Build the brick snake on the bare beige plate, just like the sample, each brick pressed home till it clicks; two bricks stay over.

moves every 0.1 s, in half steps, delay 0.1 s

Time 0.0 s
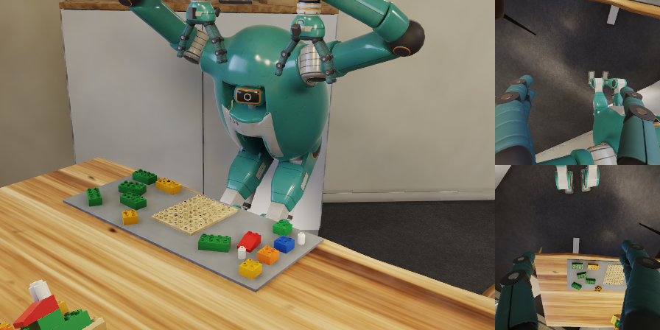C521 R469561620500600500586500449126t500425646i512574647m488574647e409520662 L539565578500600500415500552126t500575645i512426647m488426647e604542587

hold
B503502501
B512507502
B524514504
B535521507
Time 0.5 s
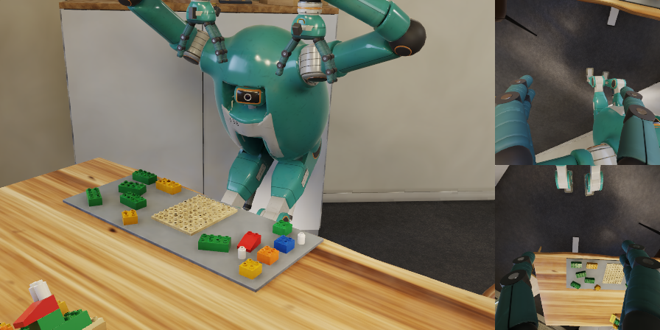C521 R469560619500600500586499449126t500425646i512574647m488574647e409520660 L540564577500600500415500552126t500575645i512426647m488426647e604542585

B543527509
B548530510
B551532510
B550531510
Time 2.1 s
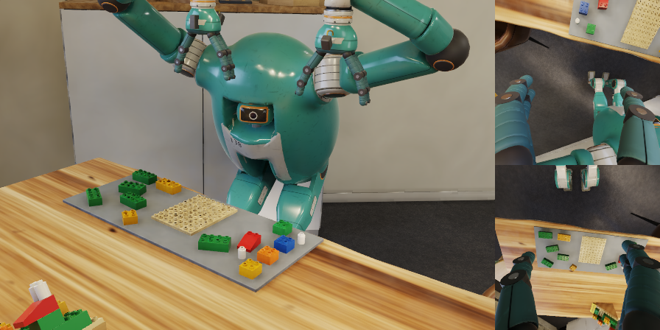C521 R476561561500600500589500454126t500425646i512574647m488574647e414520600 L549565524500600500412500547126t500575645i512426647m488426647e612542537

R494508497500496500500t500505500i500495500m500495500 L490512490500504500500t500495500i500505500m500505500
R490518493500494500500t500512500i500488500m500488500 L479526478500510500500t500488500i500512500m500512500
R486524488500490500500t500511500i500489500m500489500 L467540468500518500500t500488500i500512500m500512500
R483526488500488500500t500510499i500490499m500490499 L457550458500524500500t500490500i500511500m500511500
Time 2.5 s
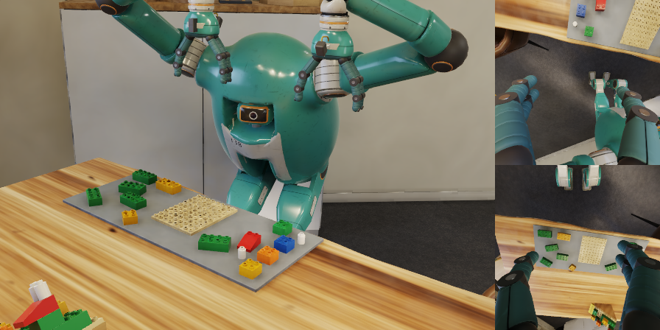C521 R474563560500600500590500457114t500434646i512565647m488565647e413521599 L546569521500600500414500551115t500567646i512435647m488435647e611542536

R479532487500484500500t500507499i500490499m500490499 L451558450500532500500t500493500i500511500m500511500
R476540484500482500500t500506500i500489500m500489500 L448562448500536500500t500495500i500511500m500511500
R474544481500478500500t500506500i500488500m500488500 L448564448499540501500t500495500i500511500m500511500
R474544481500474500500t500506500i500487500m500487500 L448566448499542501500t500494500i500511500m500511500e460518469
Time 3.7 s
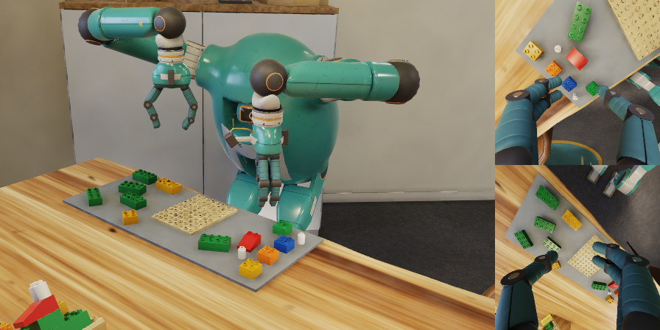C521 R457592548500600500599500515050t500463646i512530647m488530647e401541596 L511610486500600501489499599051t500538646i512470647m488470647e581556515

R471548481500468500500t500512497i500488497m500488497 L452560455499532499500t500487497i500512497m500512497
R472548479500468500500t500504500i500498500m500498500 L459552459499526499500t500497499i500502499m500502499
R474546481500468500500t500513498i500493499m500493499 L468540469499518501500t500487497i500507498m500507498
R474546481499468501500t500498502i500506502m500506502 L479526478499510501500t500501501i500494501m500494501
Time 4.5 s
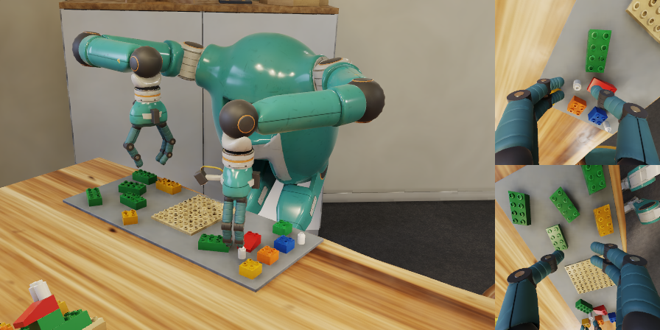C521 R445613539500600500580499560040t500471645i512528647m488528647e396556596 L499624474500600500515500599040t500529645i512472646m488472646e563566512

R475540482499478501500e496520501 L500500500
R478538485500480500500e496520501
R482530487500484500500e497518500
R485526490500488500500
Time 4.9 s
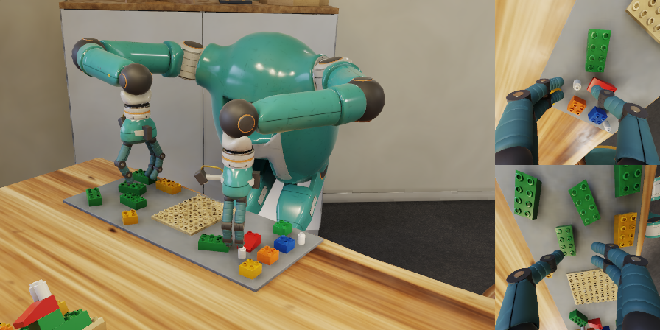C521 R439621535500600500570500572041t500470645i512528647m488528647e396560596 L499624474500600500515500599040t500529645i512472646m488472646e563565512

R486522491499492501500
R490514493499494501500
R494510497
hold
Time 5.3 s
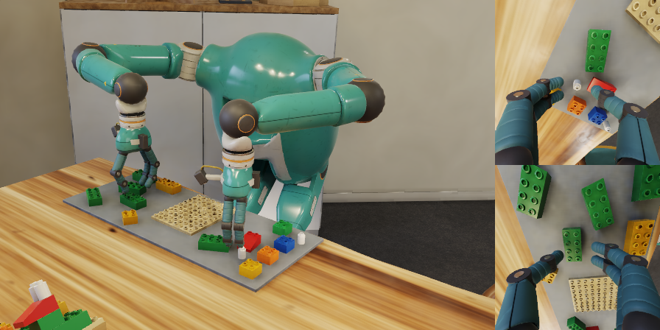C521 R437626533500600500565500576041t500470645i512529647m488529647e395563595 L499624474500600500515500599040t500529645i512472646m488472646e563566512

hold
hold
R493514496500498500500
R489528491
R492532494500498500500
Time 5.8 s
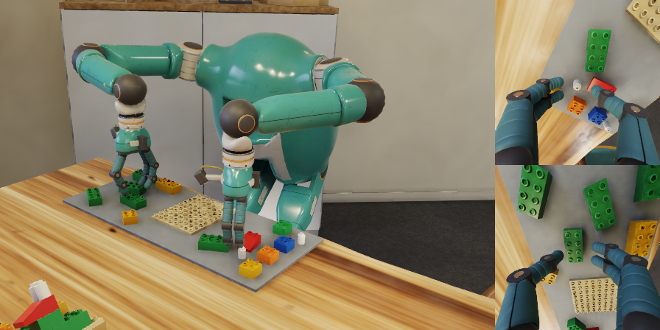C521 R436627533500600500565500576041t500470645i512529647m488529647e395564595 L499624474500600500515500599040t500529645i512472646m488472646e563566512

R499526499
R501514501
R500504500
hold
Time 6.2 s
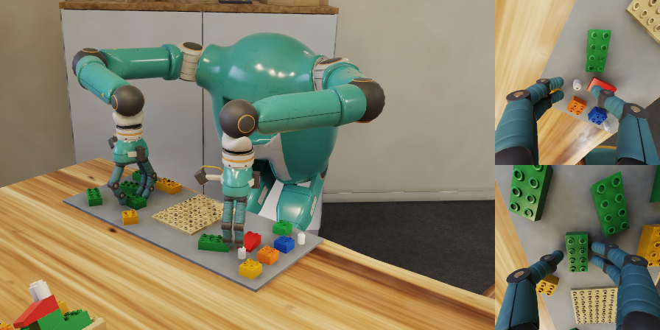C521 R435632532500600500564500577041t500470645i512529647m488529647e395567595 L499624474500600500515500599040t500529645i512472646m488472646e563566512

Rt500504500i500496500m500496500
Rt500505500i500495500m500495500
Ri500495500m500495500
Rt500505500i500495500m500495500
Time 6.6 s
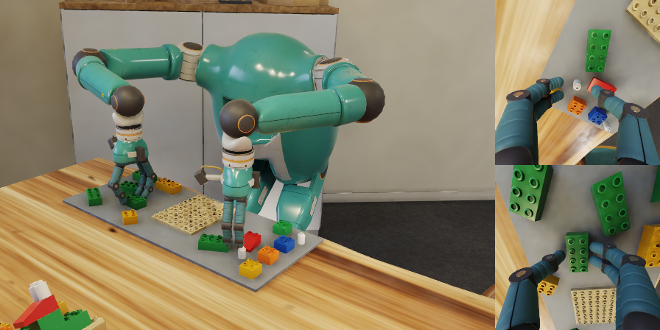C521 R435632532500600500564500577034t500474645i512525647m488525647e395567595 L499624474500600500515500599040t500529645i512472646m488472646e563566512

Rt500505500i500495500m500495500
Ri500495500m500495500
Rt500503499i500498499m500498499
Rt500509497i500494498m500494498
Rt500514494i500490496m500490496
Rt500515494i500489496m500489496
R500498500t500515495i500488496m500488496
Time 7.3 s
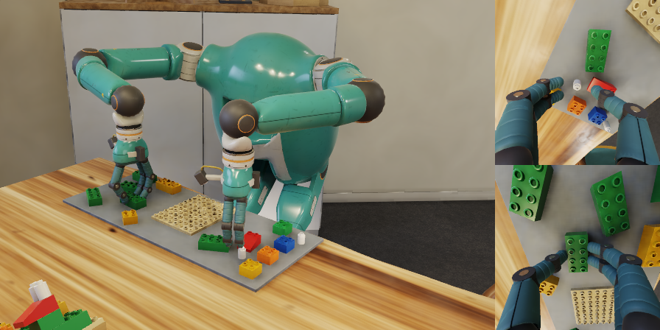C521 R435632532500600500564500577027t500478645i512522646m488522646e395567595 L499624474500600500515500599040t500529645i512472646m488472646e563566512

R501482499
R506464495
R528462477
R551470458501498499500e545486452
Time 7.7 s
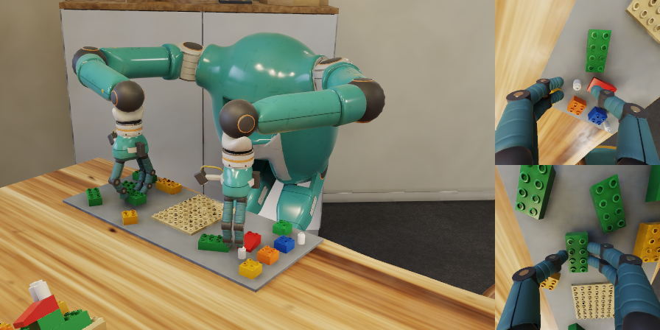C521 R436628531500600500564500577027t500478645i512522646m488521646e396565595 L499624474500600500515500599040t500529645i512472646m488472646e563566512

R567484443e560490444
R573494437500498500500e571498438
R576498434499498501500e581506437
R575502437499498501500e587508440
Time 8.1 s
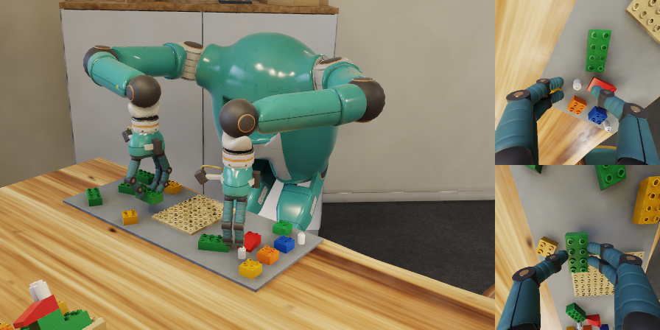C521 R449624520501600500563499578027t500478645i512522646m488521646e409563583 L499624474500600500515500599040t500529645i512471646m488471646e563566512

R571500438e586504452
R562506447499498499500e580504463
R542512463e556506478
R520522484499498501500e529516487
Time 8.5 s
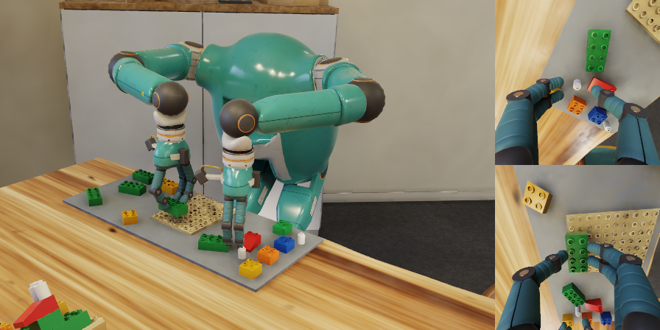C521 R465624507500600500562499579027t500478645i512522646m488521646e428564572 L499624474500600500515500599040t500529645i512471646m488471646e563565512

R506516495
R501506499
hold
hold
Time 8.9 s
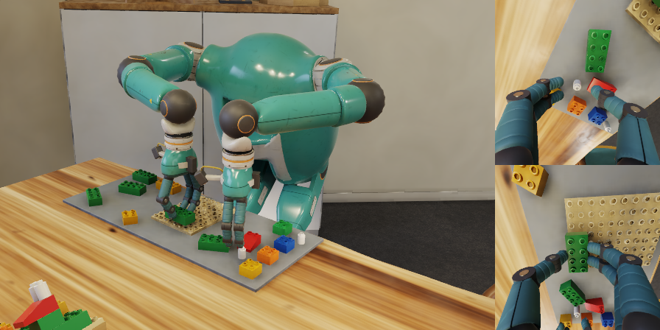C521 R468628504500600500561500579027t500478645i512522646m488521646e432567570 L499624474500600500515500599040t500529645i512471646m488471646e563566512

R500506500
R500512500501500499500
R500514500
R500508500
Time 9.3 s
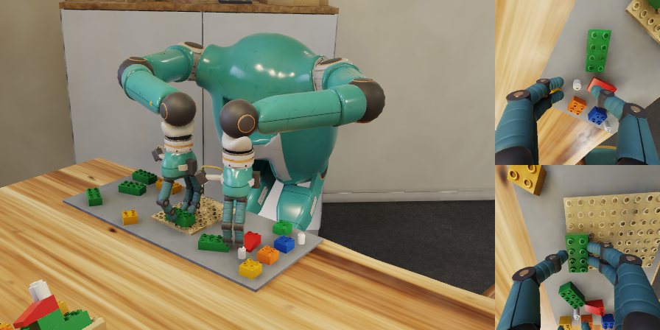C521 R468629504500600500561500579027t500478645i512522646m488521646e432568570 L499624474500600500515500599040t500529645i512471646m488471646e563566512

R500504500
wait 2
R500508500t500522491i500482494m500482494
R500516500t500530485i500476490m500475490
R500522500t500530485i500475490
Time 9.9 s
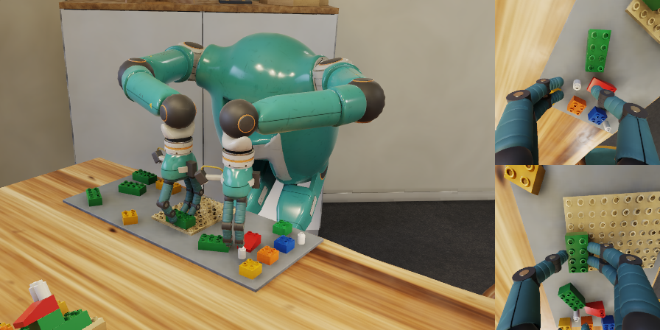C521 R468630504501600500561499579026t500478645i512521646m488521646e432568570 L499624474500600500515500599040t500529645i512471646m488471646e563566512

R500528500
R500532500
R500534500
hold
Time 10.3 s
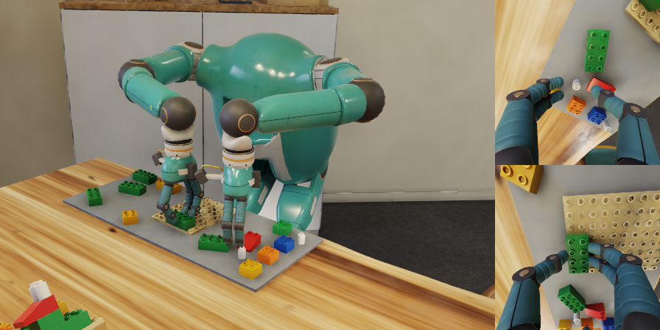C521 R468631504501600500561500579025t500479644i512521646m488521646e432569570 L499624474500600500515500599040t500529645i512471646m488471646e563566512

hold
R500514500
R500502500500500500500t500523490i500481494m500481494
R500500500t500508497i500493498m500493498
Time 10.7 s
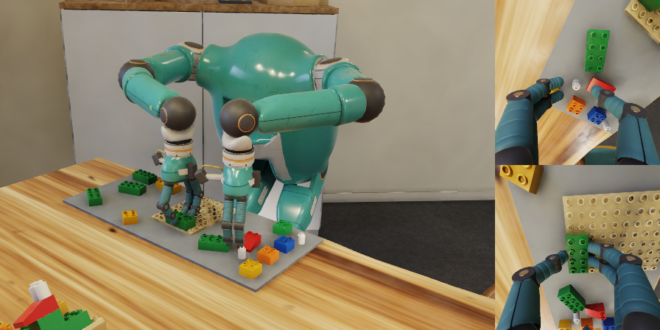C521 R468631504501600500561500579025t500479644i512521646m488521646e432569570 L499624474500600500515500599040t500529645i512471646m488471646e563566512

Rt500499500i500501500m500501500
Rt500498500i500502500m500502500
Rt500498500i500503500m500503500
Rt500498500i500503500m500503500
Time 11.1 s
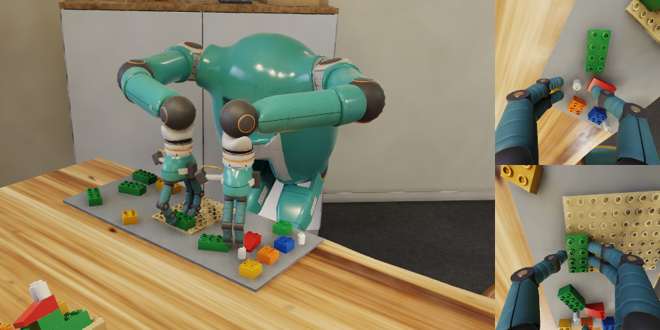C521 R468631504501600500561500579030t500476644i512523646m488523646e431569570 L499624474500600500515500599040t500529645i512471646m488471646e563566512

Rt500498500
Rt500498500i500502500m500502500
R500496500t500497500i500502500m500502500
R500482500t500497500
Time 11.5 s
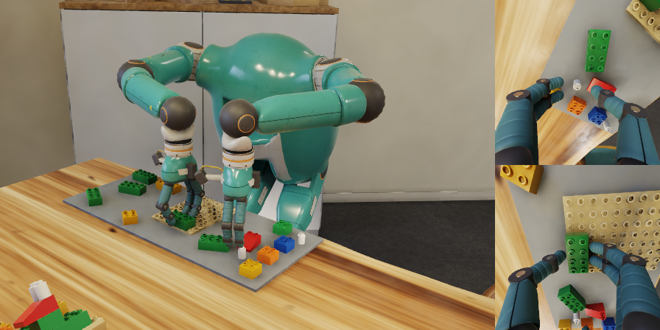C521 R468631504501600500561500579035t500474644i512526646m488526646e431569570 L499624474500600500515500599040t500529645i512471646m488471646e563566512

R496466501t500498501
R471468516500506500500e466474516
R442480532500512500500t500499501i500501501m500501501
R424492542500518500500m500501500
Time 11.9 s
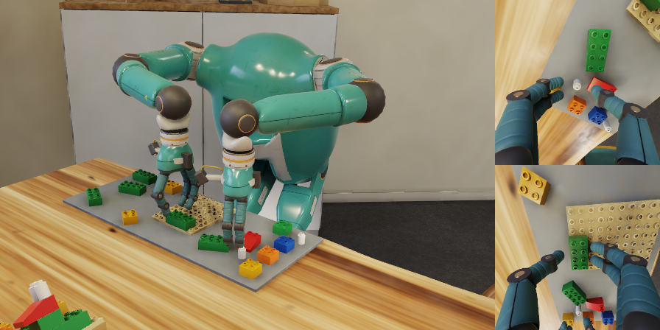C521 R463625507500600499564500577039t500471645i512527646m488527646e428566571 L499624474500600500515500599040t500529645i512471646m488471646e563566512

R415500547501522499500i500501500m500501500
R414500548501524499500
R414502548501524501500e431490552
R414502548501526501500
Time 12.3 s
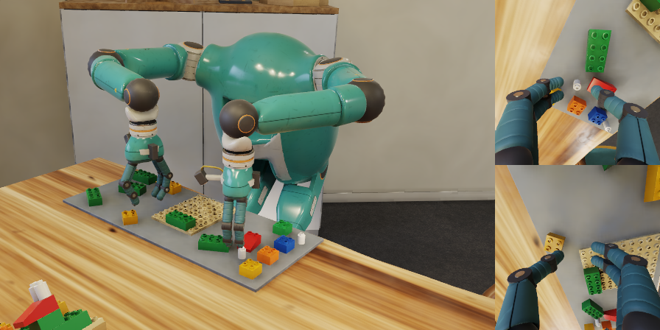C521 R445625517501600499576500566041t500471646i512528646m488528646e410565581 L499624474500600500515500599040t500529645i512471646m488471646e563566512

R412500550500526500500
R412502550501526499500
R415502547501524499500
R422502543501520501500e460490554
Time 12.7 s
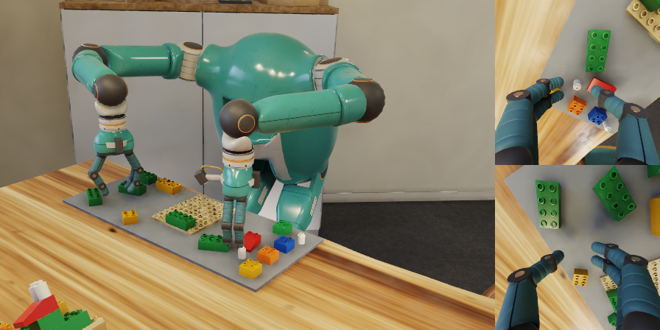C521 R425625528501600500587499549041t500471646i512528646m488528646e396564595 L499624474500600500515500599040t500529645i512471646m488471646e563566512

R431500540501516501500
R447500531501510501500
R464502520500506500500
R481500509
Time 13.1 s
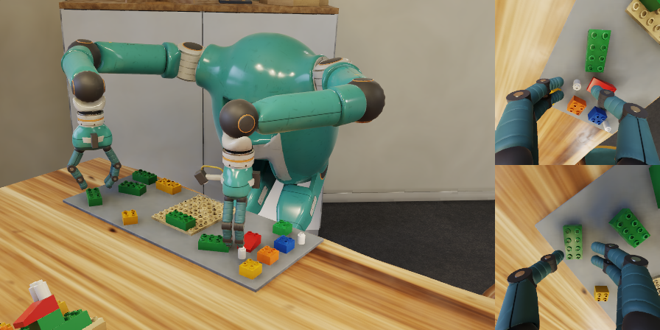C521 R412626535500600500592500540041t500471646i512528646m488528646e388562606 L499624474500600500515500599040t500529645i512471646m488471646e563566512

hold
hold
R501518499
R500534497
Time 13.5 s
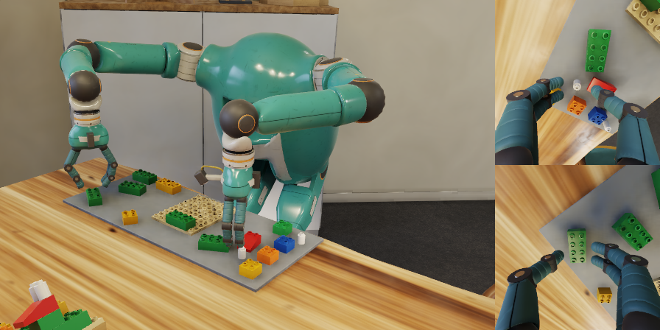C521 R410625536500600500592500539041t500471646i512528646m488528646e387562608 L499624474500600500515500599040t500529645i512471646m488471646e563566512

R499534499
R500524500t500505500i500496500m500496500
R500514500m500495500
Rt500505500i500495500
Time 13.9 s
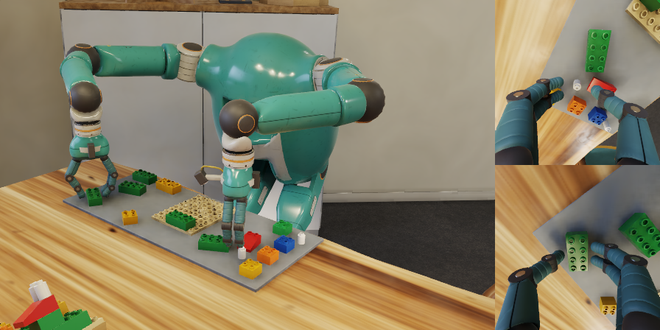C521 R410632536500600500592500539037t500473646i512527646m488527646e387566607 L499624474500600500515500599040t500529645i512471646m488471646e563566512

R500500500t500505500i500495500m500495500
Rt500505500i500496500m500495500
Rt500501500i500499500m500495500
Rt500506498i500497499m500497499
Rt500512496i500492498m500493498
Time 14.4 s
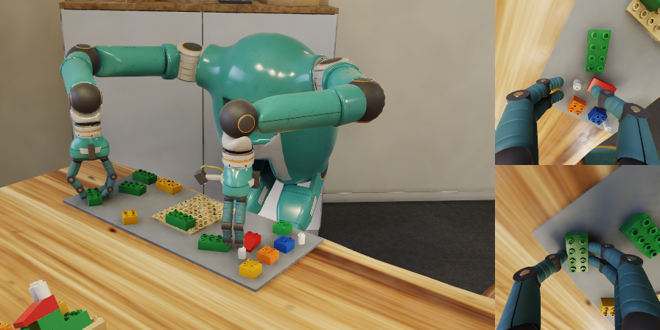C521 R410632536500600500592500539029t500477646i512523647m488522647e387566607 L499624474500600500515500599040t500529645i512471646m488471646e563566512

R500498500t500517493i500489496m500489496
R500482500t500515494
R506464497500502500500t500515495i500487497m500487496
R529458490501512501500i500487497
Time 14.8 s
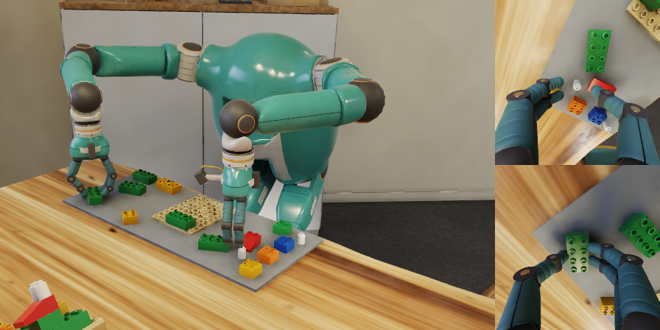C521 R410631536500600500592500539027t500479645i512523646m488522647e387565607 L499624474500600500515500599040t500529645i512471646m488471646e563566512

R557462479501522501500e522480468
R579476473500530500500e533480453
R589490469500536500500
R593498467500542500500
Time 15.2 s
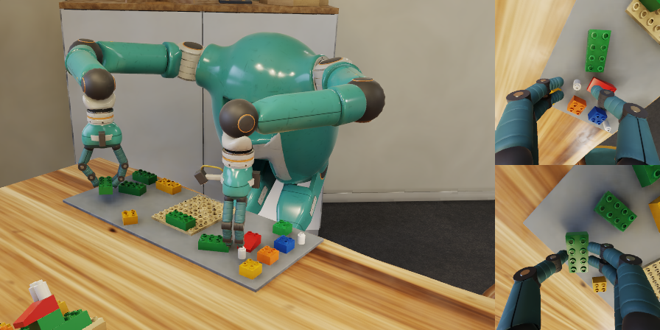C521 R421623532500600500597500525027t500479645i512522647m488522647e392561601 L499624474500600500515500599040t500529645i512471646m488471646e563566512

R596498467499546499500
R596500467499546499500
R593500467500546500500e560498444
R596500467500548500500e564492448
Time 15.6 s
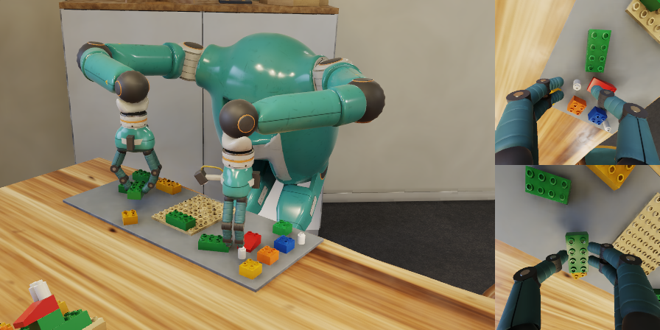C521 R442623525500600500600500492027t500479645i512522647m488522647e402562588 L499624474500600500515500599040t500529645i512471646m488471646e563566512

R594500469499546499500
R593500467497544500500
R591500469499540501500
R587504470500534500500
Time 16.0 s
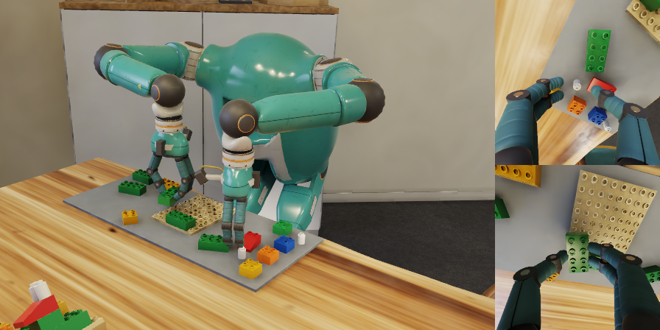C521 R463623518500600500591500458027t500479645i512522647m488522647e417561577 L499624474500600500515500599040t500529645i512471646m488471646e563566512

R574510474499526499500e566502471
R544522486499516499500
R519526493499508499500
R503520497
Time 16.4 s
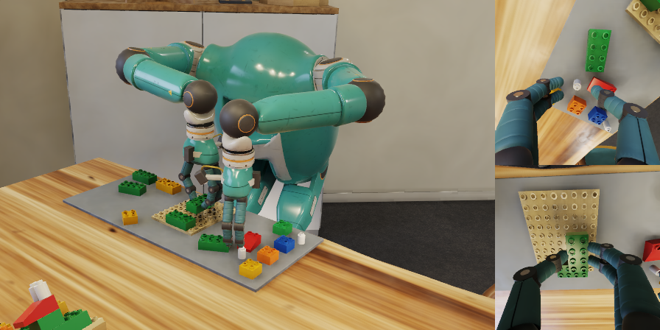C521 R479625513500600500580500440027t500479645i512522647m488522647e431562571 L499624474500600500515500599040t500529645i512471646m488471646e563566512

hold
hold
hold
R497508497
R493514493500500497500
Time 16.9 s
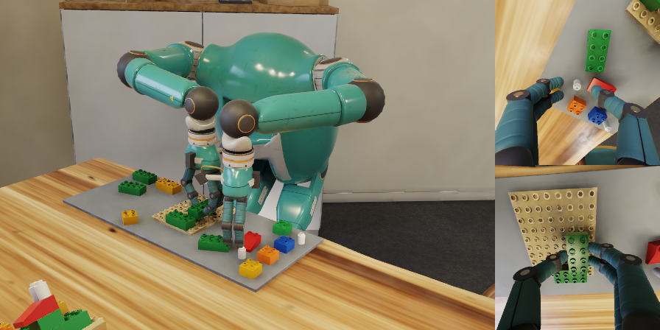C521 R479628513501600500580500439027t500479645i512522647m488522647e431564570 L499624474500600500515500599040t500529645i512471646m488471646e563566512

R495512494
R499508499500500497500
hold
hold
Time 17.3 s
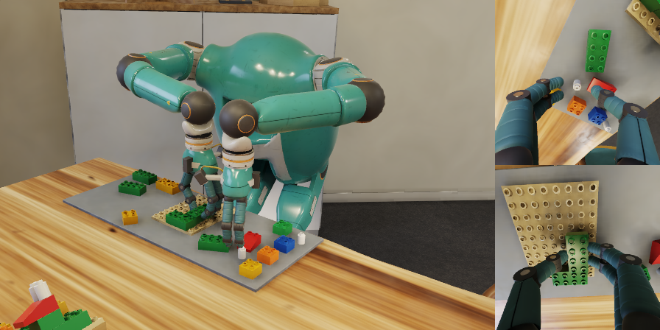C521 R478630512503600500580498439026t500479645i512522647m488522647e431566570 L499624474500600500515500599040t500529645i512471646m488471646e563566512

R500508500t500518493i500485495m500485495
R500516500t500528487i500477491m500478491
R500522500t500531484i500475489m500475489
R500528500m500475490
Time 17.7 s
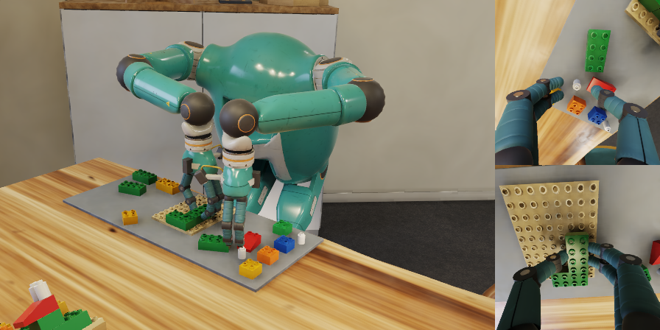C521 R478631512503600500579498439025t500479645i512521646m488521646e431566570 L499624474500600500515500599040t500529645i512471646m488471646e563566512

R500532500t500531484i500476491m500476491
R500532500
hold
hold
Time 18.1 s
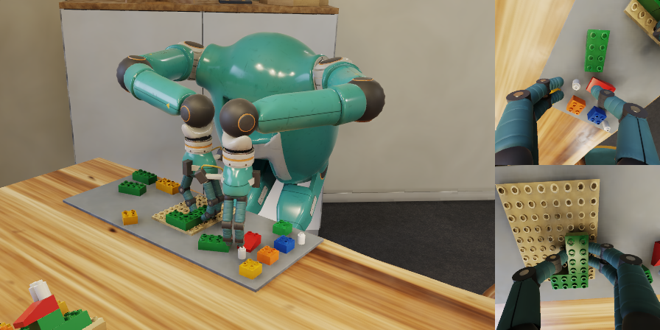C521 R478632512503600499579497439025t500479644i512521646m488521646e431567570 L499624474500600500515500599040t500529645i512471646m488471646e563566512

hold
R500514500
R500502500500500500500t500524490i500482494m500482494
R500500500t500509497i500493498m500493498
Rt500499500i500501500m500501500
